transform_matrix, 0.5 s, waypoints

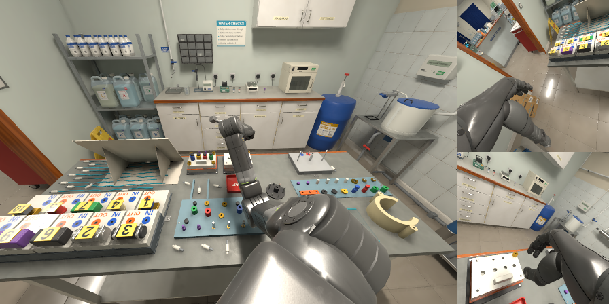R 423 -582 220, 17 -26 -95, 8 -96 27, 27, tips 15 26 124, 24 68 125, 6 68 125, -10 40 66, -21 39 60. L 260 523 485, 0 0 -100, -100 0 0, 96, tips 15 12 123, 21 -106 124, 4 -106 125, -13 -107 122, -28 -104 102. Base. Head -48 38. Camera 48 -63 640, 53 -59 -61, -75 -67 0
right matrix: 0.983 0.080 0.168 0.423 0.122 -0.959 -0.257 -0.582 0.140 0.273 -0.952 0.220; gripper: 0.027; thumb: 0.015 0.026 0.124; index: 0.024 0.068 0.125; middle: 0.006 0.068 0.125; ring: -0.010 0.040 0.066; little: -0.021 0.039 0.060
left matrix: 0.001 -1.000 -0.004 0.260 -1.000 -0.001 -0.002 0.523 0.002 0.004 -1.000 0.485; gripper: 0.096; thumb: 0.015 0.012 0.123; index: 0.021 -0.106 0.124; middle: 0.004 -0.106 0.125; ring: -0.013 -0.107 0.122; little: -0.028 -0.104 0.102
base: 0.000 0.000 0.000
head: -0.841 0.655

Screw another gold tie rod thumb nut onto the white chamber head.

right matrix: 0.772 0.568 0.284 0.419 0.633 -0.724 -0.273 -0.518 0.050 0.390 -0.919 0.210; index: 0.024 0.067 0.125; little: -0.021 0.039 0.059
left matrix: 0.001 -1.000 -0.001 0.260 -1.000 -0.001 -0.001 0.523 0.001 0.001 -1.000 0.485
